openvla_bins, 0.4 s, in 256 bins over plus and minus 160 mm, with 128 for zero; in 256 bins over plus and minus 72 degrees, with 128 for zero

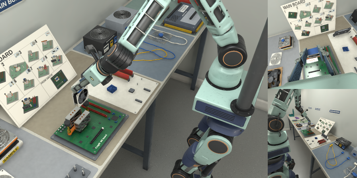R -210 -17 1136, -59 31 74, 49 -60 64, 42. Base. Camera 1008, 2 -73 -68

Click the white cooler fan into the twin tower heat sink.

115 166 140 128 128 128 55 128 128 128
